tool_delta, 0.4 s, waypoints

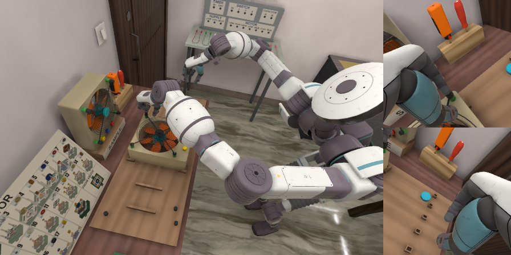R 75 680 960, 0 100 1, -98 0 18, 13, tips 22 34 153, 23 82 154, 9 54 93. L -126 726 733, 5 99 12, 90 1 -43, 13, tips 22 -34 154, 23 -81 155, 9 -54 92. Base. Camera 1697, 8 74 66, 99 -11 0

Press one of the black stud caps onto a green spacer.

R500501500500500500501t500500500i500500500m500500501 L497501523499500500501t500500500i500499500m500500500
